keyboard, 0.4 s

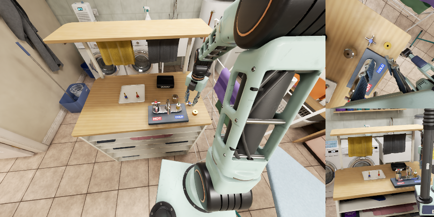R 174 515 448, 1 100 0, 78 0 -63, 39. Camera 645, 0 80 60, 100 0 0

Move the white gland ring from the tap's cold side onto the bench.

> a58 r17 w9
